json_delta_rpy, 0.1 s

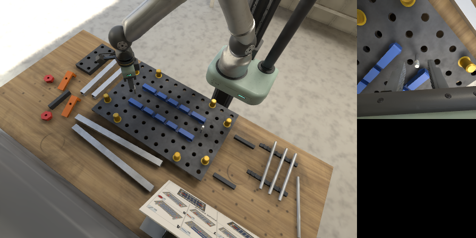R 448 -314 123, -1 0 -100, -66 -75 0, 39. Base. Camera 838 110 807, -45 -21 -87, -52 85 7

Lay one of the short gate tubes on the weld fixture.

{"arm": {"position": {"x": -3.7, "y": -14.4, "z": -1.1}, "rotation": {"roll": 0.1, "pitch": 0.1, "yaw": 4.1}, "grip": 0.36}}
